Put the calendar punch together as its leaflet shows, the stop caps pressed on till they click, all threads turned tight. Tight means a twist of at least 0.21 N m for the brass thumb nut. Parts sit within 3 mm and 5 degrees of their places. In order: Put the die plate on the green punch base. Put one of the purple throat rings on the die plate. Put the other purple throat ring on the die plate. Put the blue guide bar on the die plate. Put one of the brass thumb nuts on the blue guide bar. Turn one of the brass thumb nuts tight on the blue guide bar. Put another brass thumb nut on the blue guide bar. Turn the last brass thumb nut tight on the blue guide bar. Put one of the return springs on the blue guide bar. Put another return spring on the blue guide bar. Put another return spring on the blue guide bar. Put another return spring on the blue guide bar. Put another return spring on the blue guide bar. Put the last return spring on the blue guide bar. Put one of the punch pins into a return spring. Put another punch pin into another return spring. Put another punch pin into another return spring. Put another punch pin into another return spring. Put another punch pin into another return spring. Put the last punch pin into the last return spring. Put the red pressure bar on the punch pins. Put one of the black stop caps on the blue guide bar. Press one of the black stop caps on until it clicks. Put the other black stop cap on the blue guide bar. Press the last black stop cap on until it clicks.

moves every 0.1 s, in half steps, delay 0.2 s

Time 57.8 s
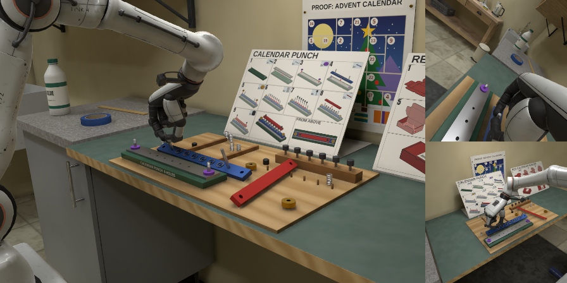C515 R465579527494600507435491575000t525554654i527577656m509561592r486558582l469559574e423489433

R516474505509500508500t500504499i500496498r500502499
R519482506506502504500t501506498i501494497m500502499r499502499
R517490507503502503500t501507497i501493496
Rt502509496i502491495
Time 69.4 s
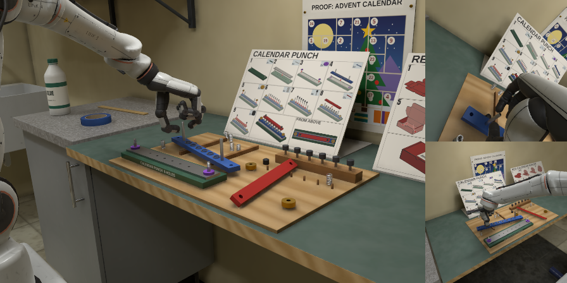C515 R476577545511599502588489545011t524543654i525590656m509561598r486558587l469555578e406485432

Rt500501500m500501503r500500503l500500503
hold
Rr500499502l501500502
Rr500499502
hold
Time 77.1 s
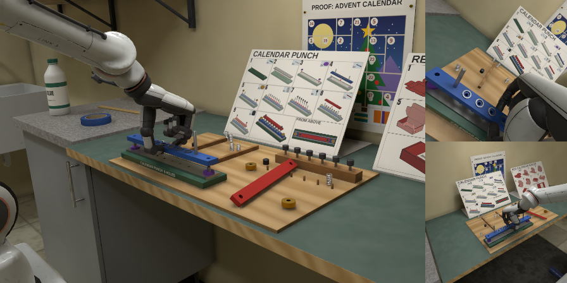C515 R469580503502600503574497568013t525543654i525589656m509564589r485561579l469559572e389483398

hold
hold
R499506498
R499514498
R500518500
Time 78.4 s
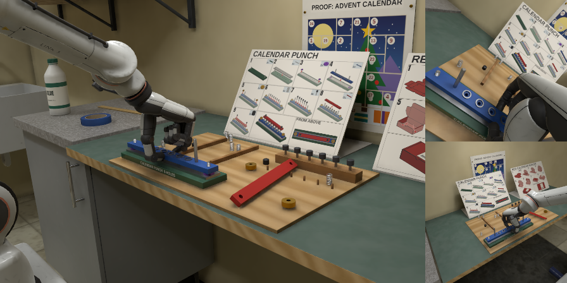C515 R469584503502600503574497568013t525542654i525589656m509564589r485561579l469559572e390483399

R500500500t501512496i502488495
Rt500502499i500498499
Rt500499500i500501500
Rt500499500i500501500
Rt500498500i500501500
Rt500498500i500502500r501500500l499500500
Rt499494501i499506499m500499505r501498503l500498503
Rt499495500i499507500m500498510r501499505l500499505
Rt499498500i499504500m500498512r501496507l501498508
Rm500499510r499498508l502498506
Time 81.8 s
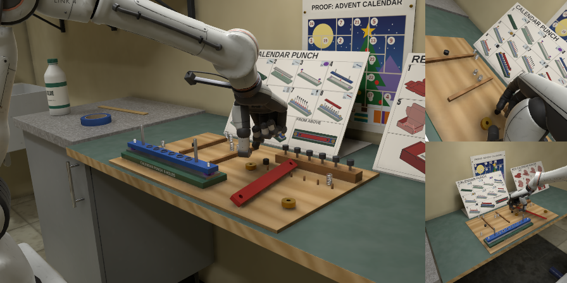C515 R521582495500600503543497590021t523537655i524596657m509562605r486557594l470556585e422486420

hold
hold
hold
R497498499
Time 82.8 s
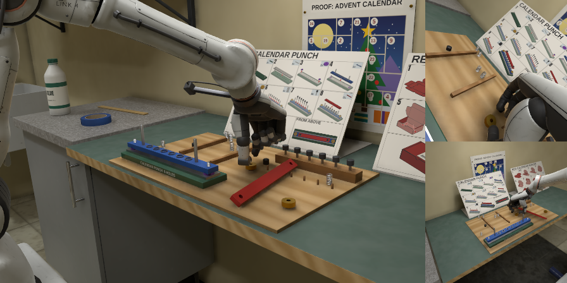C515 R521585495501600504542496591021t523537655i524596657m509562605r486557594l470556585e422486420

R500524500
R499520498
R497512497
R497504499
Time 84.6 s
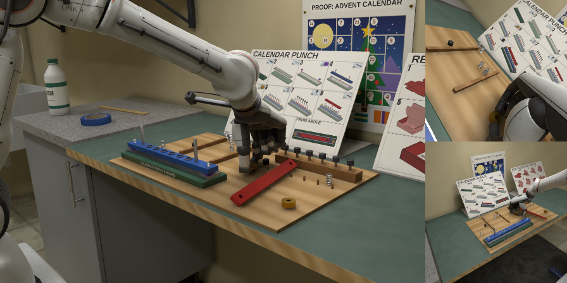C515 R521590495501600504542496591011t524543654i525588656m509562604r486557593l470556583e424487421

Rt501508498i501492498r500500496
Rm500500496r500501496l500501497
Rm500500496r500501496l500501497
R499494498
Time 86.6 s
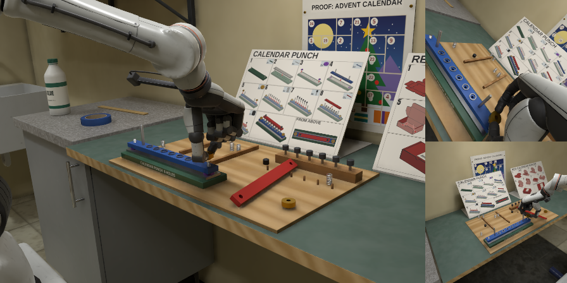C515 R495575475502600504542495590010t524543654i525586656m509564589r486560579l469560572e393482407

hold
R501500497
hold
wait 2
R500504500
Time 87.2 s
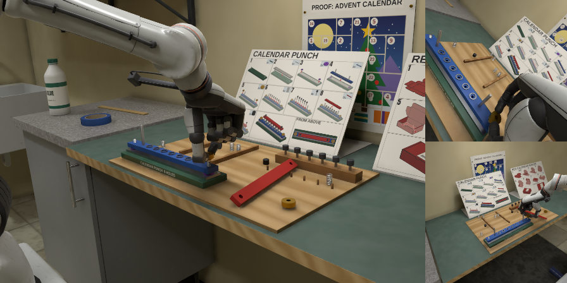C515 R496576475501600504542496591010t524543654i525586656m509564589r486560579l469560572e393482407

R500508500
R498510501
R498508501
hold
hold
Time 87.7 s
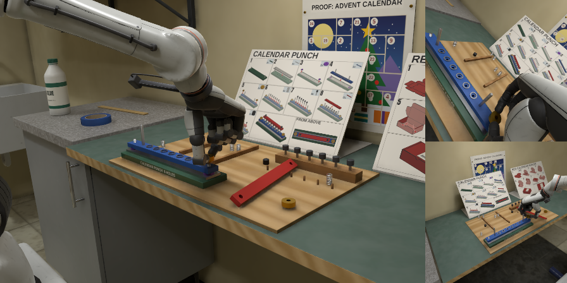C515 R496578475501600504542496591010t524543654i525586656m509564589r486560579l469560572e394482407

R499500498
hold
hold
R500502500
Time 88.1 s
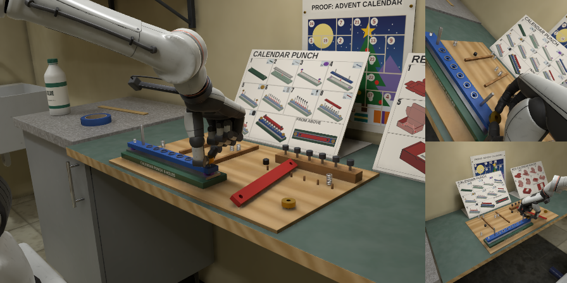C515 R496578475501600504542496591010t524544654i525586656m509564589r486560579l469560572e394482407

R500504500
R499504498t502508497r500501500
hold
hold
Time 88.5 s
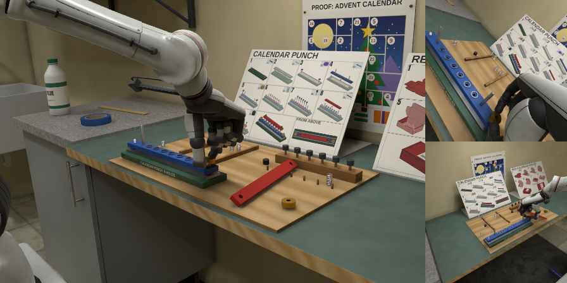C515 R496579475501600504542496590010t524544654i525586656m509564589r486560579l469560572e394482407

Rt501506498i501494498m500500501r500500501l500500501
Rt500499500i500502500m500500502r500499502l500499502
Rt499495500i500505500m500499504r500499503l501499503
Rt496496500i504504500m500499504r500499503
Rt490499500i509500500m500500504r500499503l501500502
R500498500t486504500i513496500l500500502
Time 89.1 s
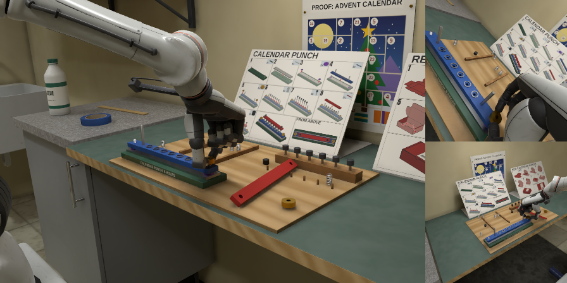C515 R496579475501600504542496591014t524541654i526589656m509563592r486560582l469559575e394482407

Rt487506500i512494500m500500502r500500502
Rt494507500i506494500m500500502r500500502l500499502
Rt501508499i499493498
Rt506509498i495491497
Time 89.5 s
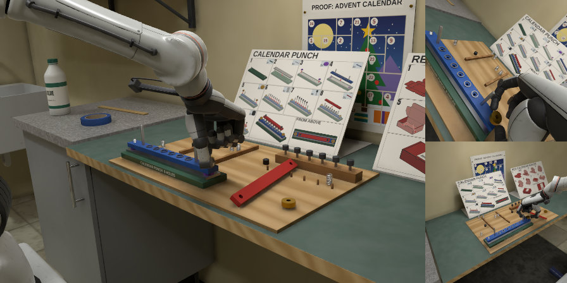C515 R496579475501600504542496591007t508545654i541585657m509563596r486559586l469558577e394482407

Rt507507499i495493498m500500501r500500501l501500501
Rt506505499
Rt506504498i495495497m500500501r500500501
Rt508503498i495495497
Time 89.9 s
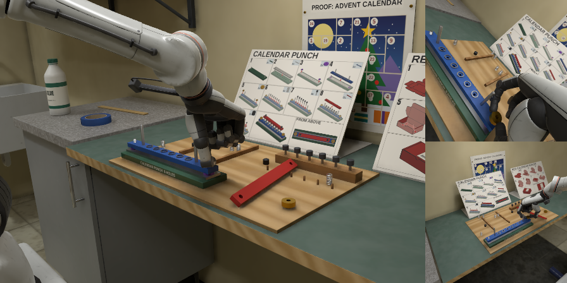C515 R496579475501600504542496591001t511550654i539581657m509563597r486559587l469558578e394482407

Rt509503498i494496497m500500501
Rt510504498i494496497r500500501
Rt510505497i494495496
Rt509506497i494494496
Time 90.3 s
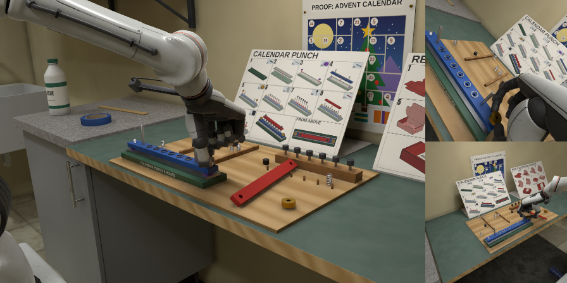C515 R496579475501600504542496591007t516546655i533584657m509563598r486559588l469558579e394482407

Rt508506497
Rt505499500i497500500
Rt503498500i499502500
Rt502496500i500504500l500500501
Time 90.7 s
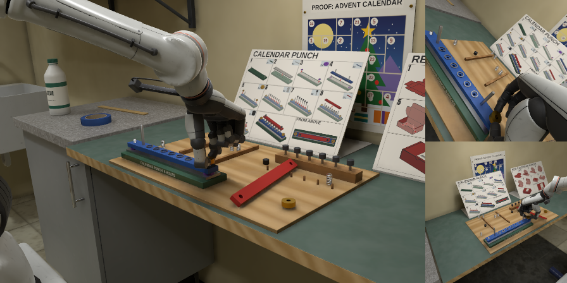C515 R496579475501600504542496591010t523543654i526586657m509563598r486559588l469558579e394482407

Rt498497499i502503499
Rt493499499i507501499
Rt487502500i511497500
Rt486505500i513495500
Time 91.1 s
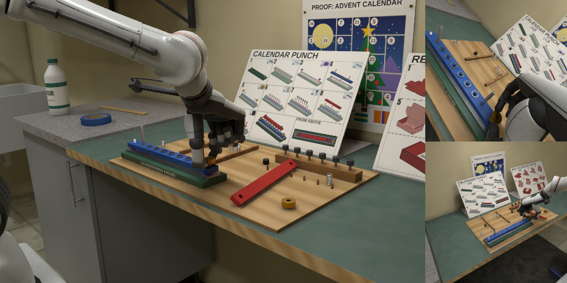C515 R496579475501600504542496591016t522540654i528590656m509563598r486559588l469558580e394482407

Rt491506500i509494500
Rt498507500i502493499
Rt504509499i496492498
Rt506509498i494491497
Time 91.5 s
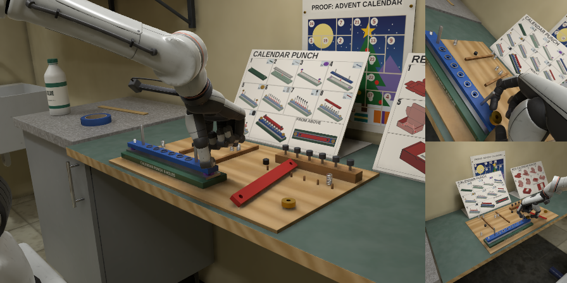C515 R496579475501600504542496591006t509546654i541583656m509563598r486559588l469558580e394482407

Rt506506499i495494498
Rt506504499
Rt507504498i495495497
Rt508504498i494496497
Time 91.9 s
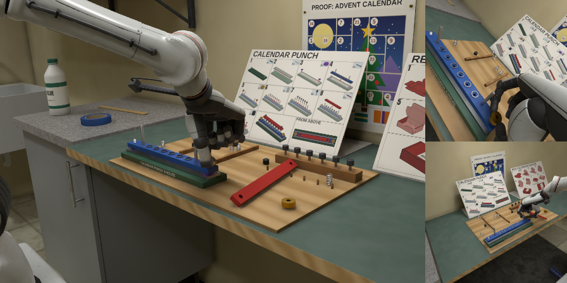C515 R496579475501600504542496591002t511549654i538581657m509563598r486559588l469558580e394482407

Rt509504497i494496496
Rt510504497i494495496
Rt510505497i495494497
Rt509506497i495494497
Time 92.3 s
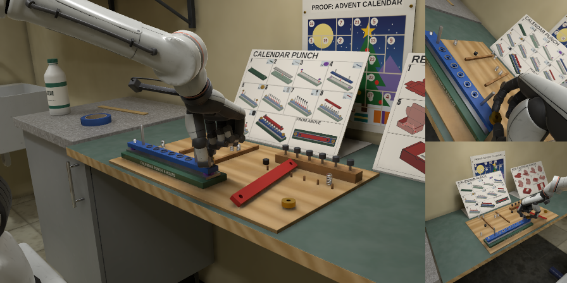C515 R496579475502600504542496591007t516546654i532585657m509563598r486559588l469558580e394482407

Rt507507497
Rt503499500i498501500
Rt501496500i499504500
Rt500496500i501504500
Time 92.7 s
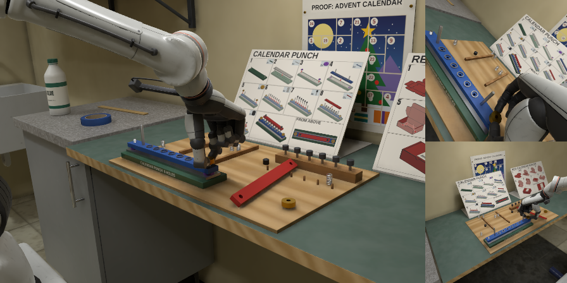C515 R496579475501600504542496591010t524543654i526586657m509563598r486559588l469558580e394482407

Rt496498500i505502500
Rt489501500i510499500
Rt486505500i513496500
Rt488506499i511494499
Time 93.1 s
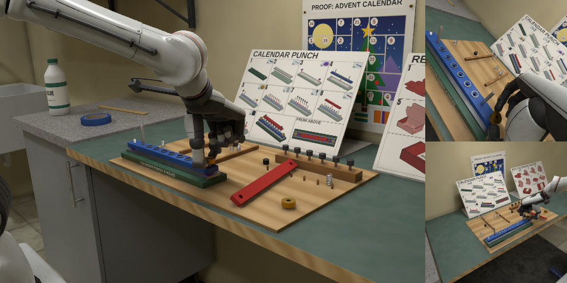C515 R496579475501600504542496591016t522540654i529590657m509563598r486559588l469558580e394482407

Rt495507500i504493499
Rt502508499i498492498
Rt506509498i495491497
Rt507506499
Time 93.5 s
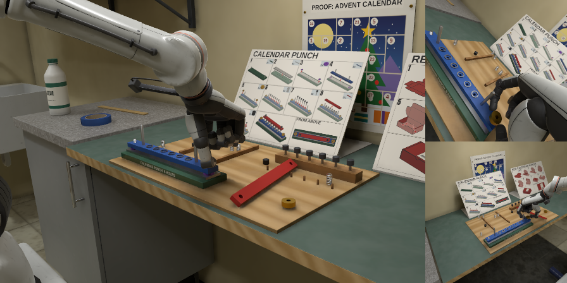C515 R496579475501600504542496591003t509548654i540582656m509563598r486559588l469558580e394482407

Ri495495498
Rt507504498
Rt508503498i494495497
Rt509503498i494495497
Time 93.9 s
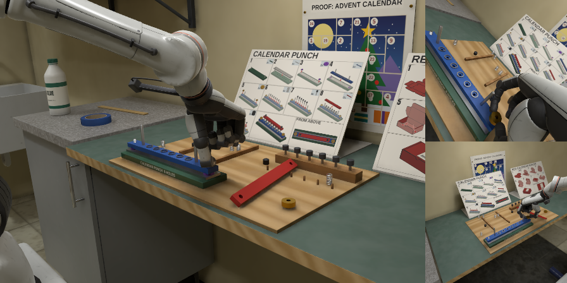C515 R496579475501600504542496591002t511549654i538582657m509563598r486559588l469558580e394482407

Rt510504497i494495496
Rt510505497i494495496
Rt509506497i495494496
Rt508507497i496494497
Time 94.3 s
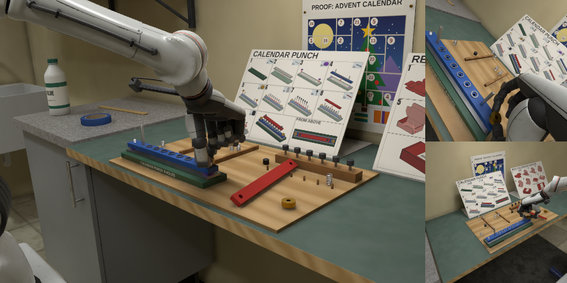C515 R496579475501600504542496591008t518545654i532585657m509563598r486559588l469558580e394482407

Rt504500500i497500500
Rt502497500i499503500
Rt501496500i500504500
Rt498497499i503503499
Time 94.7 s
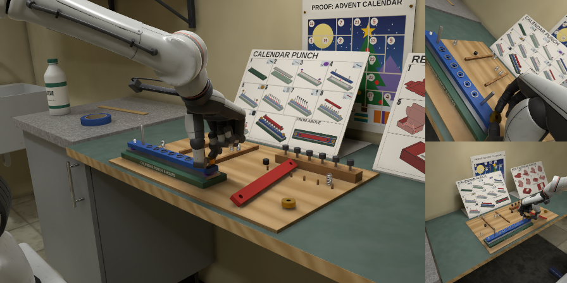C515 R496579475501600504542496591012t524542654i525588657m509563598r486559588l469558580e394482407

Rt492499500i508500500
Rt486503500i512497500
Rt486506500i513494500
Rt492507500i507494500
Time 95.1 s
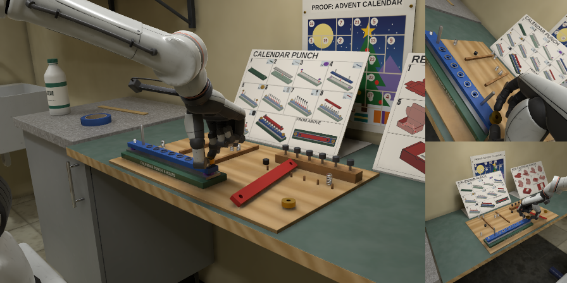C515 R496579475501600504542496591014t516541654i534589657m509563598r486559588l469558580e394482407

Rt499508499i500493498
Rt505509499i496492498
Rt506508498i495492497
Rt506505499
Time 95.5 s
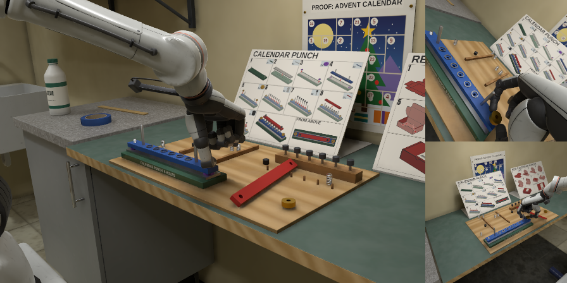C515 R496579475501600504542496591002t510549654i539581656m509563598r486559588l469558580e394482407

Rt506504498i495495497
Rt508503498i495495497
Rt509503498i494496497
Rt510504498i494496497
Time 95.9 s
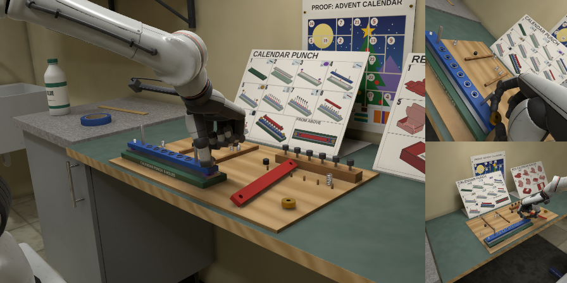C515 R496579475501600504542496591002t512549654i537582656m509563598r486559588l469558580e394482407

Rt510504498i494495497
Rt510505497i494494496
Rt509506497i495494497
hold
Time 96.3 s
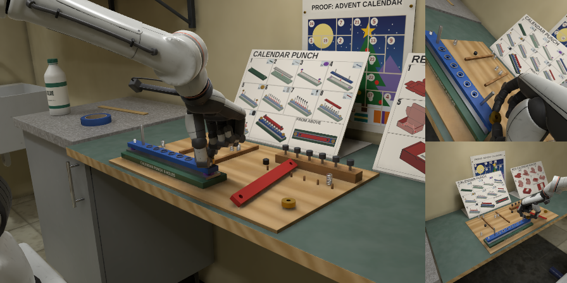C515 R496579475501600504542496591008t519545654i531585657m509563598r486559588l469558580e394482407

Rt502498500i498502500
Rt501496500i500505500
Rt499496500i501504500
Rt494498500i506502500
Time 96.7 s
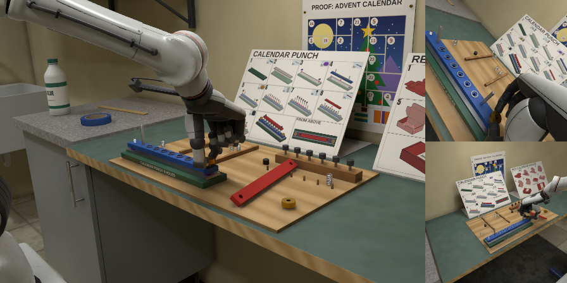C515 R496579475501600504542496591012t524543654i525587657m509563598r486559588l469558580e394482407

Rt488502500i511498500
Rt486505500i513495500
Rt490506500i510494499
Rt497507500i503493499
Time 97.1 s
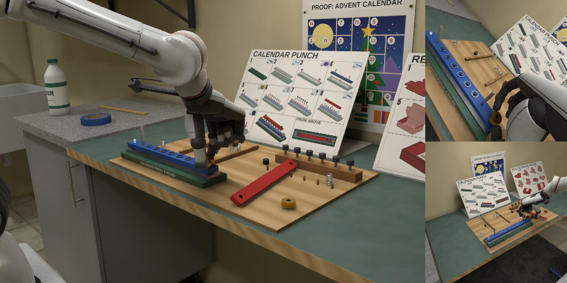C515 R496579475501600504542496591012t513542654i537588657m509563598r486559588l469558580e394482407

Rt503508499i497492498
Rt506509498i495491497
Rt506506499i495494498
Rt506505498
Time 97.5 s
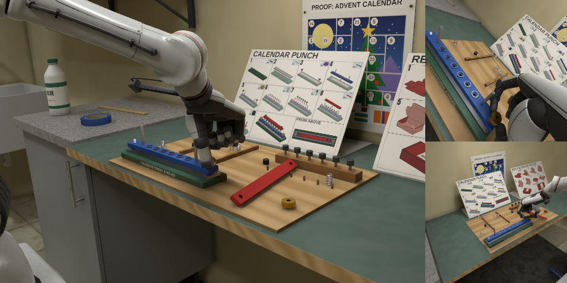C515 R496579475501600504542496591002t510549654i539581656m509563598r486559588l469558580e394482407

Rt507504498i495495497
Rt508503498i495495497
Rt509504498i494496497
Rt510504497i494495496
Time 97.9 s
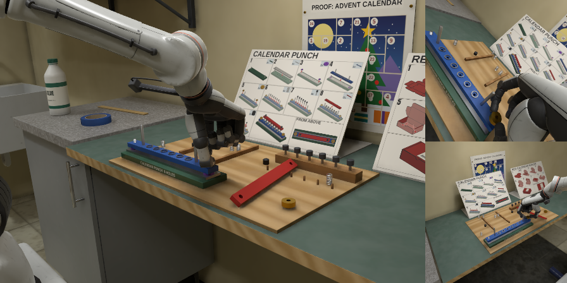C515 R496579475501600504542496591003t513548654i537582657m509563598r486559588l469558580e394482407

Rt510505497i494495497
Rt509506497i495494497
Rt508507497i496494497
Rt503499499i497501499
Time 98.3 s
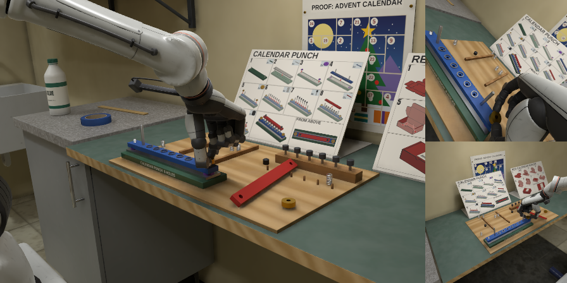C515 R496579475501600504542496591009t521544654i528586657m509563598r486559588l469558580e394482407

Rt502496499i499504499
Rt500496500i500504500
Rt497497500i504502500
Rt490500500i509499500
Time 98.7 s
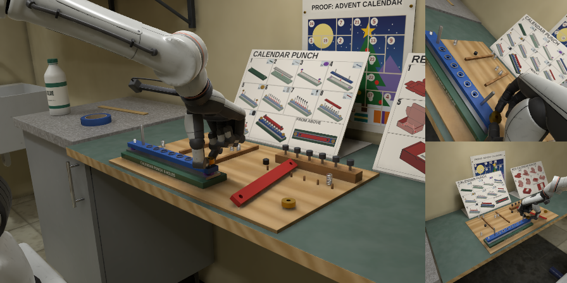C515 R496579475501600504542496591014t524541654i525589656m509563598r486559588l469558580e394482407

Rt486504500i513496500
Rt487506500i512494500
Rt494507500i506494500
Rt501508499i499493498
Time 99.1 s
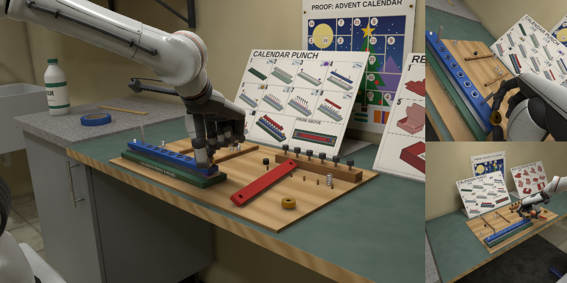C515 R496579475501600504542496591012t512542654i537587657m509563598r486559588l469558580e394482407

Rt505509498i495492497
Rt507507499i495493498
Rt506505499i496494498
Rt506504499i495495498
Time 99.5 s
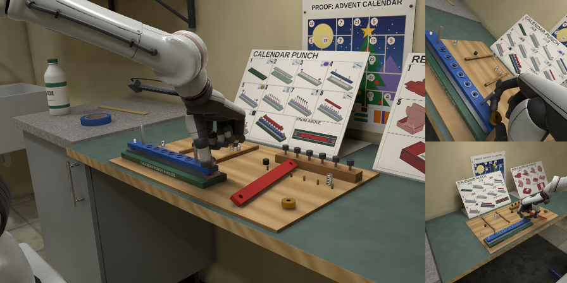C515 R496579475501600504542496591001t510550654i539581656m509563598r486559588l469558580e394482407

Rt507504498
Rt509503498i494496497
R499502498t510504497i494496496
Rt510504497i493495496
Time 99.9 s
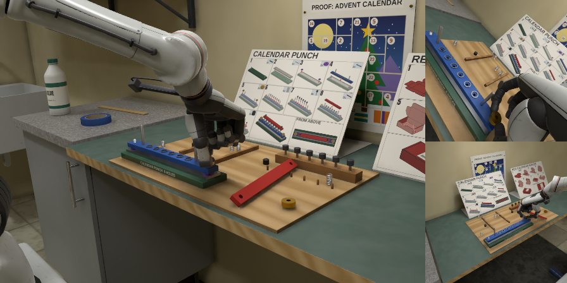C515 R496579475502600504542496591004t513548654i536583657m509563598r486559588l469558580e394482407

Rt509506497i494494496
Rt508506498i496493497
Rt504499500i497500500
Rt502497500i499502500
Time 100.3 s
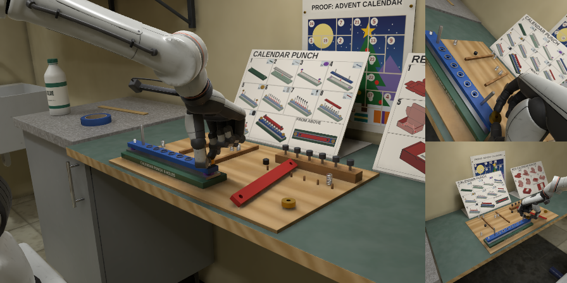C515 R496579475501600504542496591009t522544654i526586657m509563598r486559588l469558580e394482407

Rt501496500i500504500
Rt499497500i502503500
Rt493499500i507501500
R500498500t488502500i512498500
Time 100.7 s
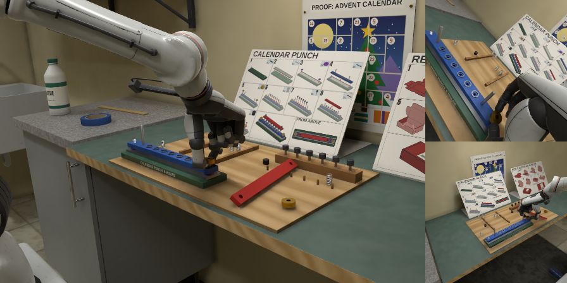C515 R496579475501600504542496591014t524541654i525589657m509563598r486559588l469558580e394482407

Rt486505500i513495500
Rt491506500i509494499
Rt498507499i502493498
Rt504509499i496492498
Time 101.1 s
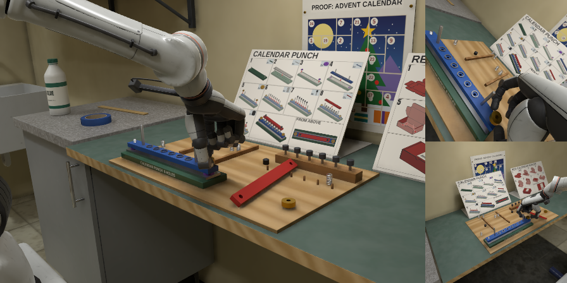C515 R496579475501600504542496591009t509544654i541586657m509563598r486559588l469558580e394482407

Rt506509498i494491497
Rt506506499i495494498
Rt506504499
Rt507504498i495495497
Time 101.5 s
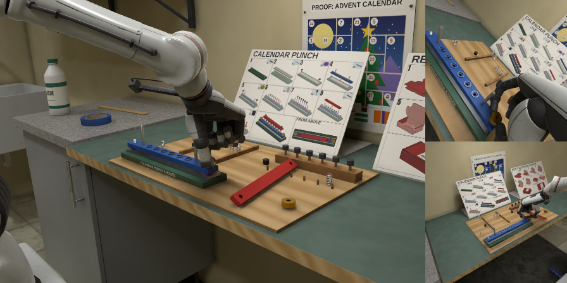C515 R496579475501600504542496591001t511550654i538581656m509563598r486559588l469558580e394482407

Rt508504498i494496497
Rt509504497i494496497
Rt510504497i494495497
Rt510505497i495494497
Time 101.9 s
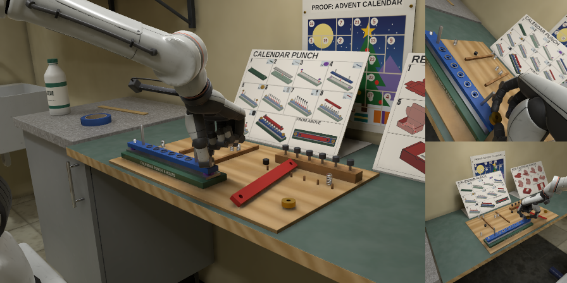C515 R496579475501600504542496591006t515546655i533584657m509563598r486559588l469558580e394482407

Rt509506497i495494497
Rt507507497
Rt503499500i498501500
Rt501496500i500504500
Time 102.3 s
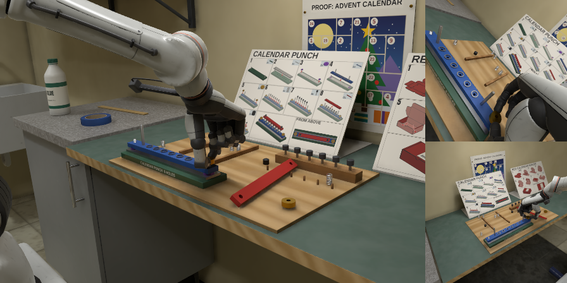C515 R496579475501600504542496591010t523544654i526586657m509563598r486559588l469558580e394482407

Rt500496500i501504500
Rt495498499i505502499
Rt490501500i510499500
Rt486504500i513496500
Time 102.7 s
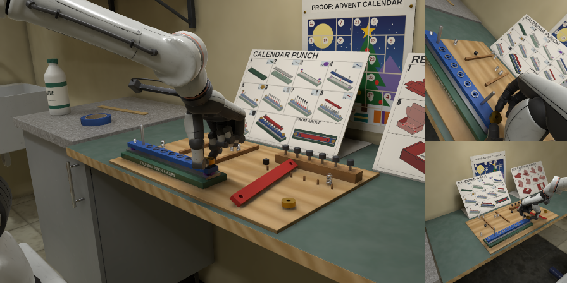C515 R496579475501600504542496591015t524540654i526590657m509563598r486559588l469558580e394482407

Rt488506500i511495500
Rt495507500i505494499
Rt502508499i498492498
Rt506509498i495491497
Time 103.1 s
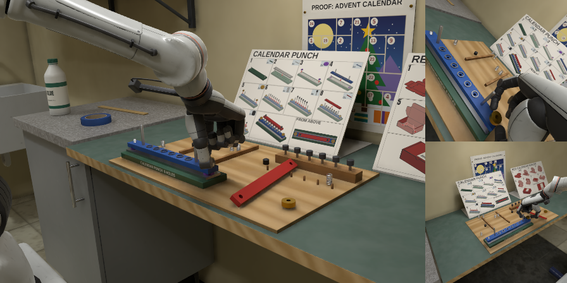C515 R496579475501600504542496591008t509545654i541585657m509563598r486559588l469558580e394482407

Rt507506499i495493498
hold
Rt506504499i495495498
Rt507504498i494496497
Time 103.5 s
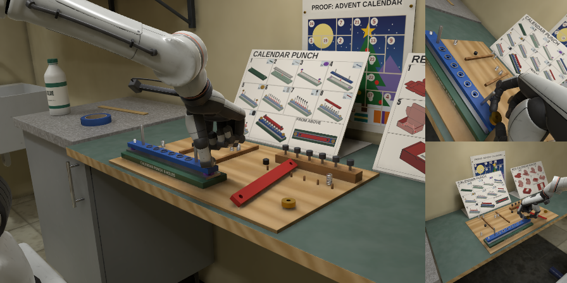C515 R496579475501600504542496591002t511549654i539581656m509563598r486559588l469558580e394482407

Rt509503498i493496497
Rt510504497i494496496
Rt510505497i494495497
Rt509506497i495494497
